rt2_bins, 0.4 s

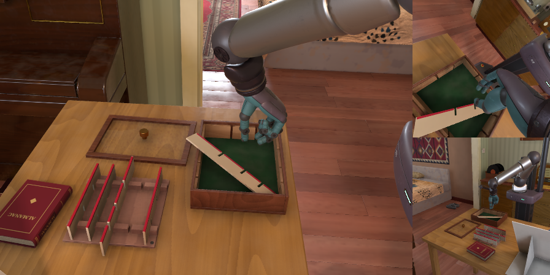R 429 -66 100, 23 5 -97, -88 -43 -23, 19, tips 15 30 125, 24 64 125, 6 64 125, -10 40 66, -22 40 58. Camera 392 621 589, 16 -79 -59, -98 -21 1

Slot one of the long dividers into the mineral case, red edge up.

0 140 126 121 149 68 193 203 128 128 128 128 128 128 128 128 128 128 128 128 129 127 129
